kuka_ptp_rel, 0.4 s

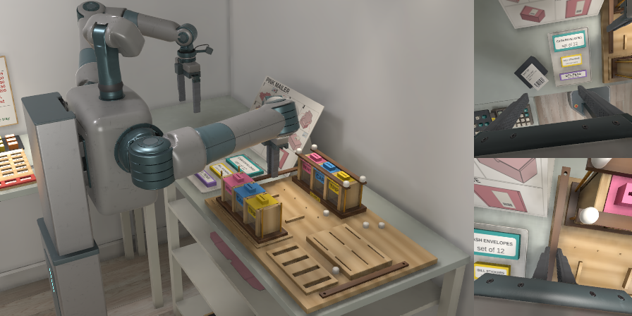R joints 91 -9 -109 60 -79 74 -113, 647 150 63, 0 0 -100, 0 -100 0, 17. L joints -22 115 24 120 110 -79 38, 456 445 268, 0 0 -100, 0 -100 0, 128. Torso joints 702. Base. Camera -306 -1423 1040, 41 80 -45, 89 -46 -1

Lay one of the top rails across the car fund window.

R: PTP_REL {A1 7.59, A2 1.36, A3 3.38, A4 2.55, A5 4.68, A6 5.21, A7 1.39}
R: GRIP(0.4)
L: PTP_REL {A1 0.04, A2 0.02, A3 0.03, A4 -0.07, A5 0.08, A6 -0.06, A7 -0.06}
